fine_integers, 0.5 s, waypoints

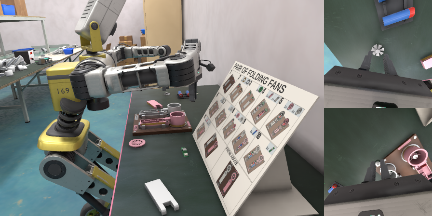R 434 -23 843, 1 0 -100, -53 -85 0, 15. L 360 367 789, 0 0 -100, -53 -85 0, 32. Base. Camera 221 -1014 1155, 8 94 -33, 99 -10 -5
43448,-2335,84293,-30196,8653,-141,1453,36012,36682,78941,30195,-8579,-26,3200,0,0,0

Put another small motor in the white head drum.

35585,-550,83493,-30199,8664,8,873,35920,36647,78913,30203,-8582,-19,3200,-8,-3,-3
